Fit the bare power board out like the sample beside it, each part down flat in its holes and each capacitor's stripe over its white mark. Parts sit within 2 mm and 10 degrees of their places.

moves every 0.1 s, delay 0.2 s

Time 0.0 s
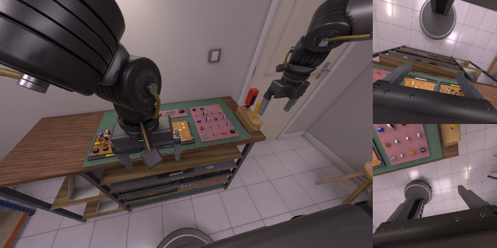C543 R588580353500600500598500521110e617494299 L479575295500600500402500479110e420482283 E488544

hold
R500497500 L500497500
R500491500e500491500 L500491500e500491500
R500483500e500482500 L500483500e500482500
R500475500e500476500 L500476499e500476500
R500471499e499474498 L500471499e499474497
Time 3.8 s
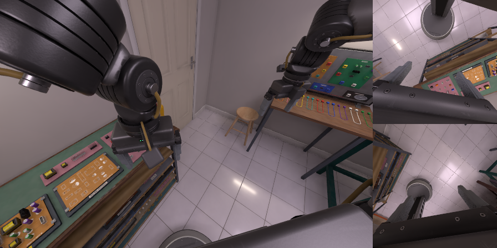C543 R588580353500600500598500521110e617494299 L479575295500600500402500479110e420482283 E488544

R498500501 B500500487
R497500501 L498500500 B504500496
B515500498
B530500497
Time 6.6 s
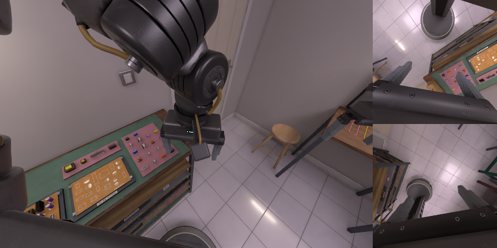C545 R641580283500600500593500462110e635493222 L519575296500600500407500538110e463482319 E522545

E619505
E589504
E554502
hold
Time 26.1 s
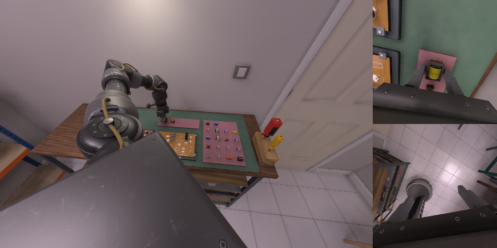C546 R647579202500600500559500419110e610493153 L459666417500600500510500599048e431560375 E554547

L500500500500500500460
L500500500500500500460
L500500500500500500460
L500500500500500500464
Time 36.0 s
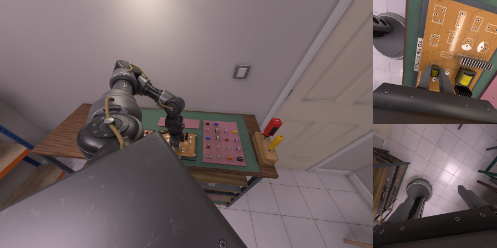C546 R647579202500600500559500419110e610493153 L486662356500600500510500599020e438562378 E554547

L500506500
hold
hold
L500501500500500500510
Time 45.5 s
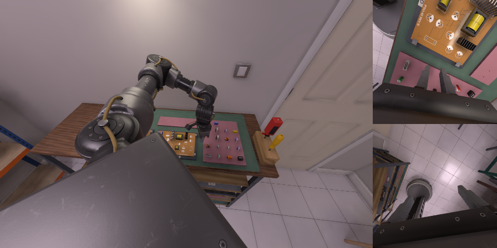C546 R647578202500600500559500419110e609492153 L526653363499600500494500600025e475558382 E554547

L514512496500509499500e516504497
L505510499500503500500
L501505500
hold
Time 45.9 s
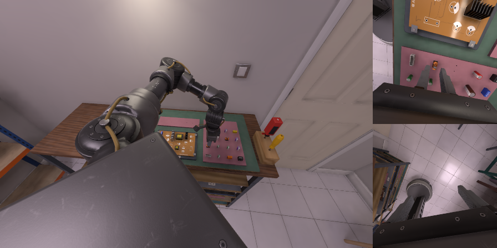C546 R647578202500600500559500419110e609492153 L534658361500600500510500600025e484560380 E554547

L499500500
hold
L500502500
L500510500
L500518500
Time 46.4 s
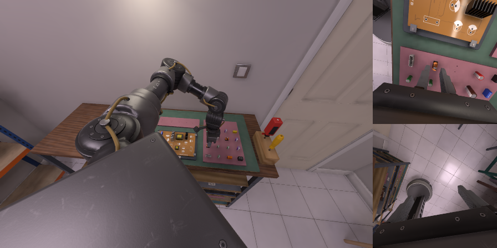C546 R647578202500600500559500419110e609492153 L534659361500600500510500600025e484561381 E554547

L500518500
L500513500
hold
L499502500
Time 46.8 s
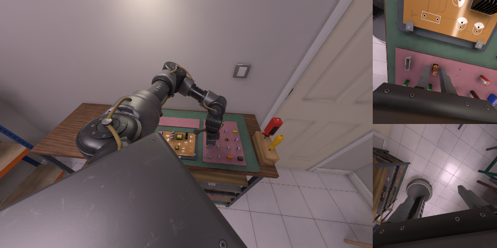C546 R647578202500600500559500419110e609492153 L533665361500600500510500600025e485565380 E554547

hold
L500500500500500500475
hold
hold
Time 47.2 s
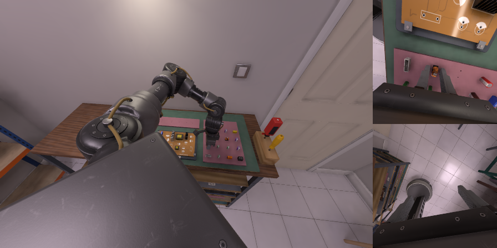C546 R647578202500600500559500419110e609492153 L533665361500600500510500600025e485565380 E554547

hold
hold
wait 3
L500489500
L497478501
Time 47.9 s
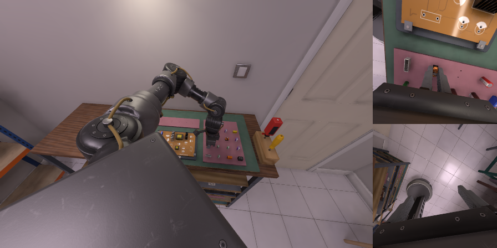C546 R647578202500600500559500419110e609492153 L533665361500600500510500600012e485565380 E554547

L488470502
L475471504
L457477507
L443486510e442488504
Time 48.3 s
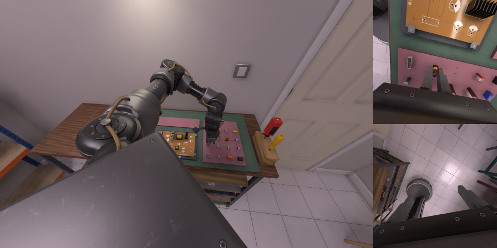C546 R647578202500600500559500419110e609492153 L530657361500600500510500600012e478559381 E554547

L434493512
L431498512
L430500512
L431500512
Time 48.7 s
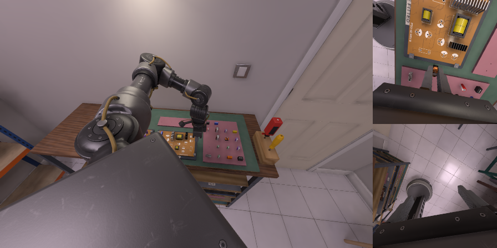C546 R647578202500600500559500419110e609492153 L505651366500600500510500600012e452556381 E554547

L432500512
L434501511
L440504511
L447507510
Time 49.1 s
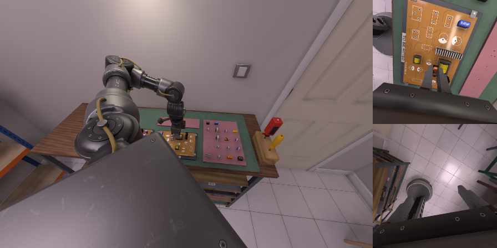C546 R647578202500600500559500419110e609492153 L481651370500600500510500600012e423556372 E554547

L460512507
L471516505
L485517503
L494514502
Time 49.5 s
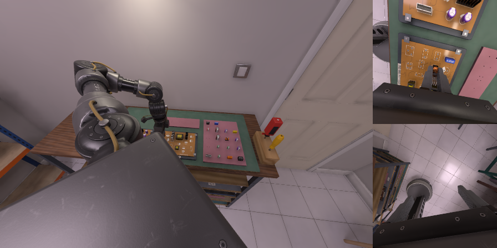C546 R647578202500600500559500419110e610492153 L461656374500600500510500600012e409556363 E554547

L499509500
hold
L500500500
hold
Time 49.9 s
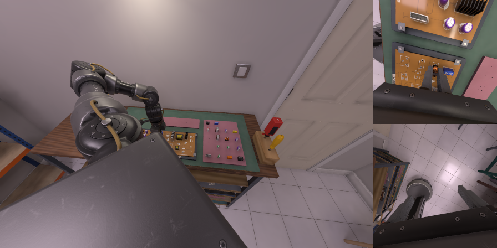C546 R647578202500600500559500419110e609492153 L459660374500600500510500600012e409556363 E554547

hold
L501501500
L501503500
L500506500
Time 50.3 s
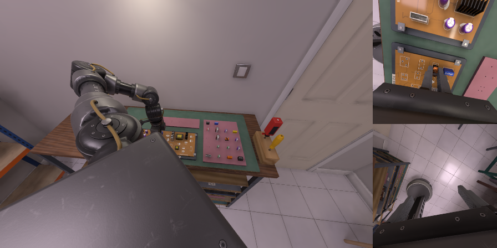C546 R647578202500600500559500419110e609492153 L459660374500600500510500600012e409556364 E554547

L500507500
L500506500
hold
hold
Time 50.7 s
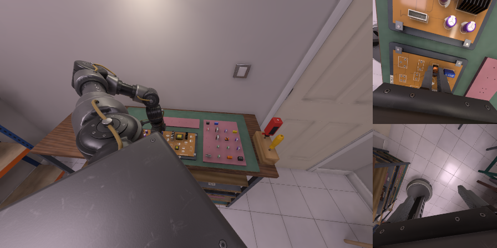C546 R647578202500600500559500419110e609492153 L459662374500600500510500600012e410557365 E554547

L500500500500501500510
L500500500500500500506
hold
L500500500500500500500
L500498500
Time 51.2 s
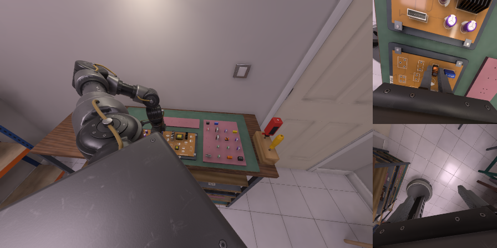C546 R647578202500600500559500419110e609492153 L459662374500600500510500600018e410557364 E554547

L500489500
L502479500
L510477500
L521480502
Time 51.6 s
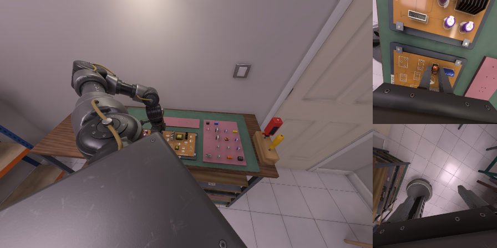C546 R647578202500600500559500419110e609492153 L459657374500600500510500599018e409556363 E554547

L539486505
L554492507500500500505
L566497509e561499533
L572499509e571497532
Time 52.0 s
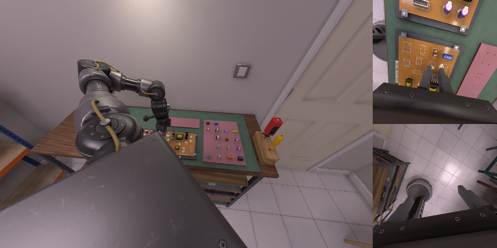C546 R647578202500600500559500419110e610492153 L473652376500600500510500599018e419556370 E554547

L574499509e574497526
L573499508e572498519
L574499508
L573500509
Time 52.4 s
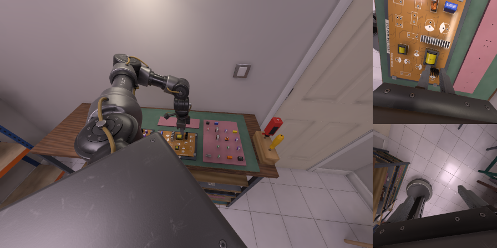C546 R647578202500600500559500419110e609492153 L505652380500600500510500599023e447555381 E554547

L574500509
L573500508
L574500508e572501490
L573499508e572500484
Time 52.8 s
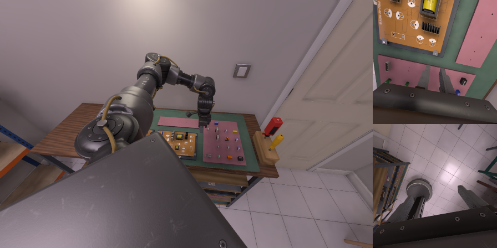C546 R647578202500600500559500419110e609492153 L535652383500600500510500599023e477556382 E554547

L572499509e572503478
L571500509e574506471
L565503509e571508464
L558506508
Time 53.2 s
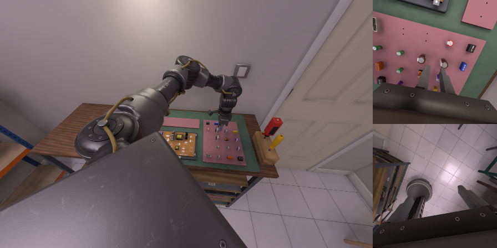C546 R647578202500600500559500419110e609492153 L560652387500600500510500599023e506558373 E554547

L545511506
L533515505
L518516504e535528460
L509514503e519521475
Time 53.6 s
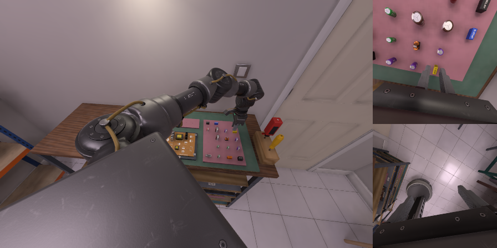C546 R647578202500600500559500419110e609492153 L579656389500600499510501599023e531565355 E554547

L502509503
hold
hold
hold
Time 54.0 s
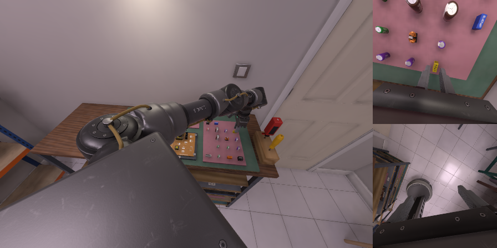C546 R647578202500600500559500419110e609492153 L582659389500600500510500599023e537571348 E554547

hold
L500508500
L499515500
L499516500
L500510501
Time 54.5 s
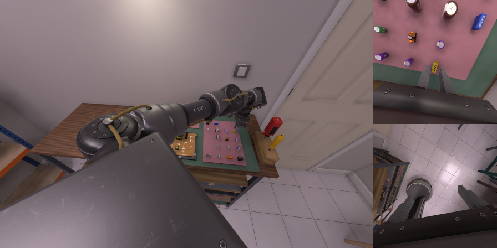C546 R647578202500600500559500419110e609492153 L582662389500600500510500599023e537573347 E554547

hold
hold
L500500500
L500500500500500500477
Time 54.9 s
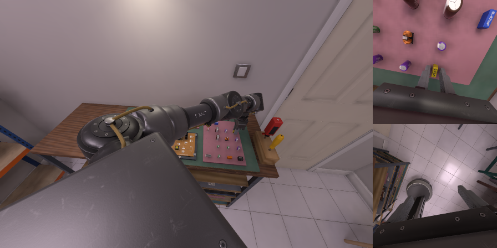C546 R647578202500600500559500419110e609492153 L582665389500600500510500599023e537576346 E554547

hold
hold
hold
hold
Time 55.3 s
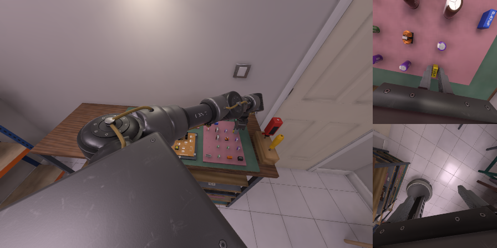C546 R647578202500600500559500419110e609492153 L582665389500600500510500599010e537576346 E554547

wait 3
L499489500
L496479500
L488474498e478470533
L480475495e463468545
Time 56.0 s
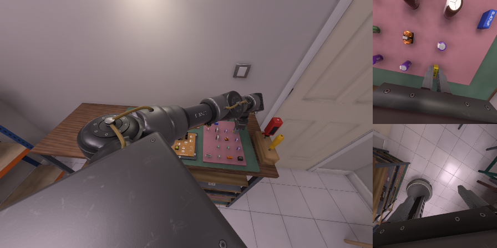C546 R647578202500600500559500419110e609492153 L581661390500600501510499599010e536572348 E554547

L474476495e453469548
L462483493
L451490490
L441494488
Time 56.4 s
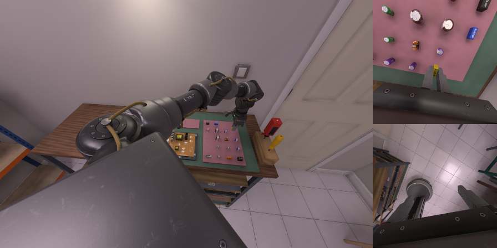C546 R647578202500600500559500419110e609493153 L571653387500600501510499599010e519561366 E554547

L433498487
L427500486e427496525
L425501485e429497519
L426501485e430498512
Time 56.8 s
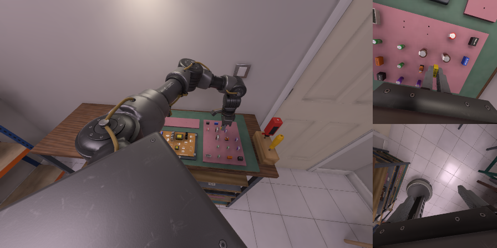C546 R647578202500600500559500419110e609492153 L550651383501600501510499599010e490558379 E554547

L425501484e430498507
L425501484
L426502485
L425501485
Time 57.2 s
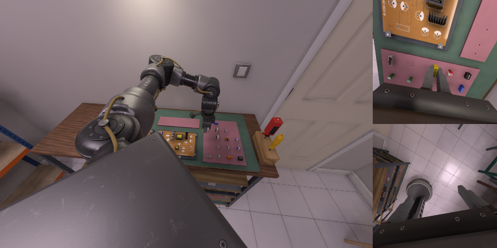C546 R647578202500600500559500419110e609492153 L518651377501600501510499599010e462557382 E554547

L426501485
L427501485
L428501486
L432502487
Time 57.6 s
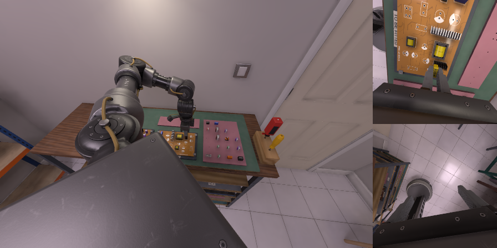C546 R647578202500600500559500419110e609492153 L489651371500600501510499599010e434557377 E554547

L439505488
L451510490
L463515493
L477517496
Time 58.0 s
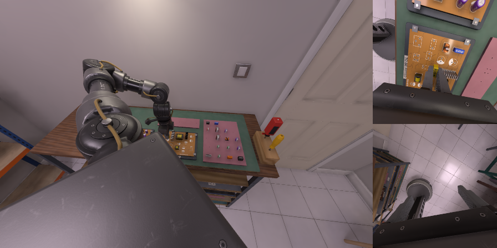C546 R647578202500600500559500419110e610492153 L464653366500600500510500599010e411556365 E554547

L489516498
L496512500
L500506500
hold
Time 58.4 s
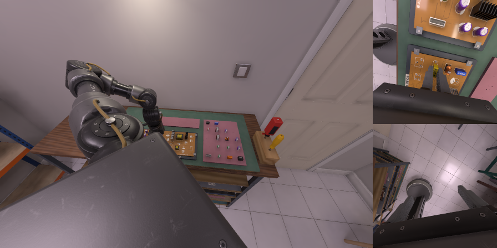C546 R647578202500600500559500419110e609492153 L458659365500600500510500599010e407555362 E554547

hold
hold
L500501500
L500502500
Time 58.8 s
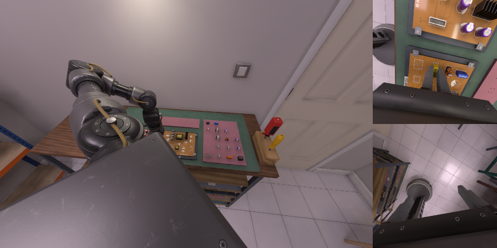C546 R647578202500600500559500419110e609492153 L458659365500600500510500599010e407555362 E554547

L500506500
L500508500
L500506500
hold
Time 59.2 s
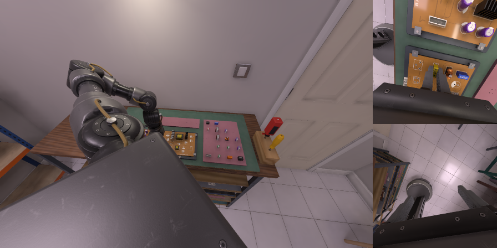C546 R647578202500600500559500419110e609492153 L458662365500600500510500599010e408556363 E554547

hold
L499500500500500500510
L499500500500500500506
hold
hold
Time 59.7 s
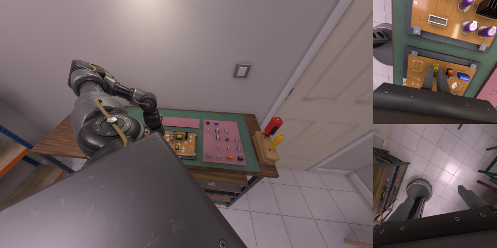C546 R647578202500600500559500419110e609492153 L458662365500600500510500599010e408556363 E554547

hold
hold
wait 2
L503495500
L506486499
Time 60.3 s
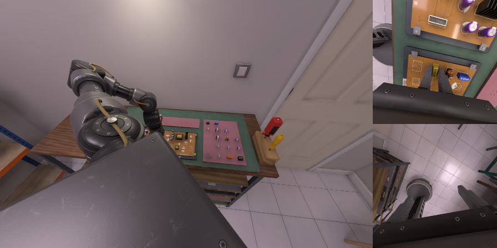C546 R647578202500600500559500419110e609492153 L458662365500600500510500599016e408556363 E554547

L518481496
L535482492
L553488488
L565494486e567507537
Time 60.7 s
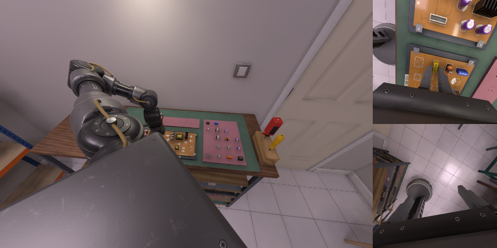C546 R647578202500600500559500419110e610492153 L465656364500600500510500599016e412556366 E554547

L572498485500500500516e580508535
L574499485500500500500e586507529
L573500484e586507520
L573499484
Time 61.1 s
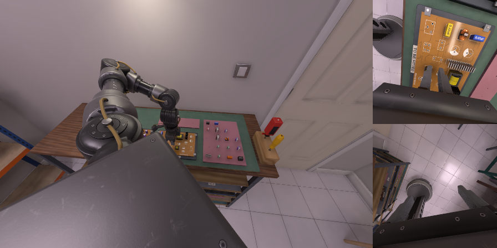C546 R647578202500600500559500419110e609492153 L492655358500600500510500599027e441560379 E554547

L573499484
L573500484
L574500483e579499491
L573500484e577492485
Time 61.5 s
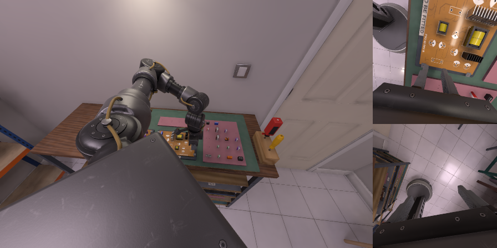C546 R647578202500600500559500419110e609492153 L517655353500600500510500599032e475562382 E554547

L573499485e573490480
L573499484
L569501485
L563501486
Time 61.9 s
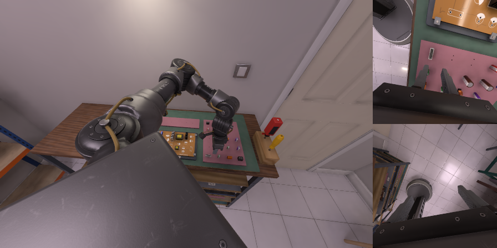C546 R647578202500600500559500419110e609492153 L546655347500600500510500599032e504559374 E554547

L553504489
L543507491
L529510494
L516512497
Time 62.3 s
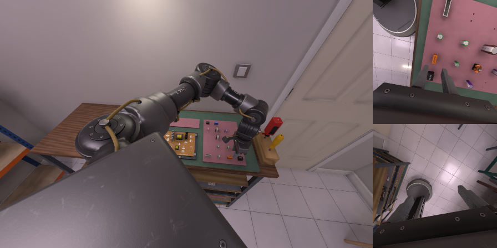C546 R647578202500600500559500419110e609492153 L570655341500600500510500599032e522561363 E554547

L506511499
hold
hold
hold
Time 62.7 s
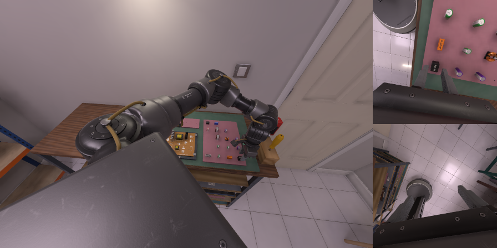C546 R647578202500600500559500419110e609492153 L577660340500600500510500599032e526564360 E554547

hold
L500507500
L500514500
L500515500
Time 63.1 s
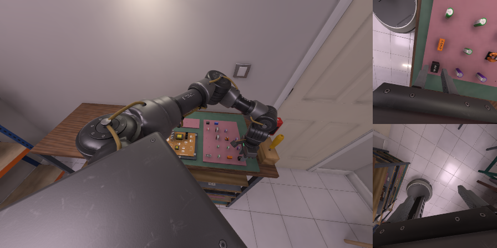C546 R647578202500600500559500419110e609492153 L577660340500600500510500599032e526565360 E554547

L500510500
hold
hold
hold
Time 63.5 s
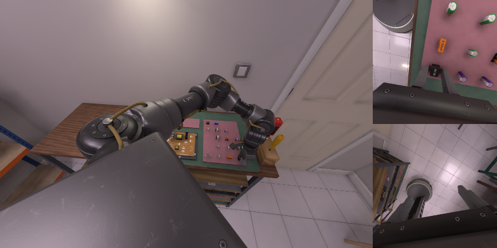C546 R647578202500600500559500419110e609492153 L577665340500600500510500599032e526568359 E554547

L500500500500500500468
hold
hold
hold
hold
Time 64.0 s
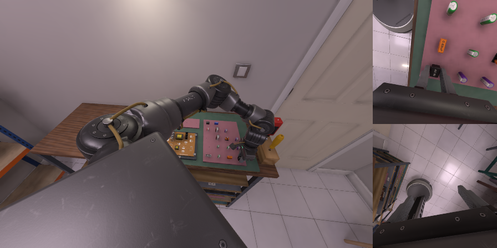C546 R647578202500600500559500419110e609492153 L577665340500600500510500599019e526568359 E554547

hold
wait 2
L499489500e500490502
L496479501e496483506
L486475502
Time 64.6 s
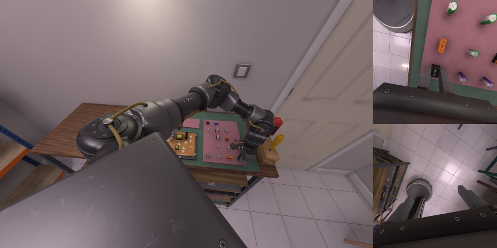C546 R647578202500600500559500419110e609492153 L577663340500600500510500599019e526567359 E554547

L472478503
L455485506
L442491508
L433496509
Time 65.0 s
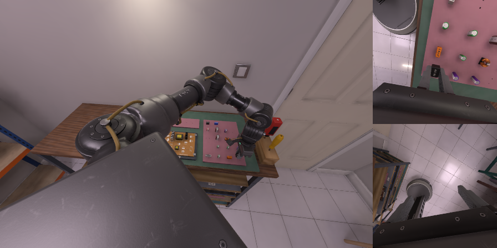C546 R647578202500600500559500419110e609493153 L567656341501600501510499599019e518561367 E554547

L430498508e446495526
L429500508
L430500508
L430500508
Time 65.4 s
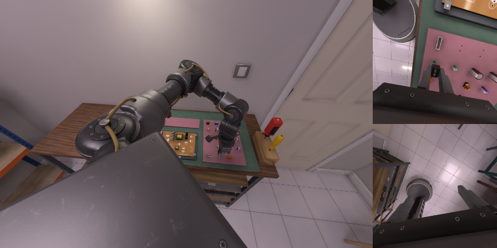C546 R647578202500600500559500419110e609492153 L536655345501600501510499599019e496560377 E554547

L431500508
L430501509
L430501509
L430500508
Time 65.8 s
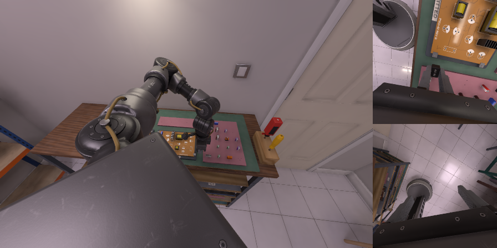C546 R647578202500600500559500419110e609492153 L509655348501600500510500599019e469560382 E554547

L430500508
L432500508
L433500508
L439501507
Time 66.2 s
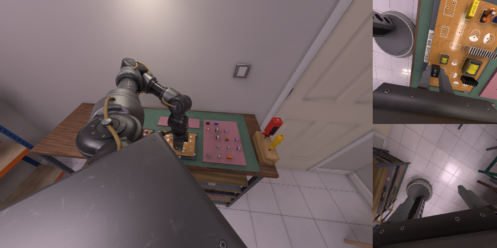C546 R647578202500600500559500419110e609492153 L481655351500600500510500599019e436560377 E554547

L447503506
L458507505
L468509504
L481511503
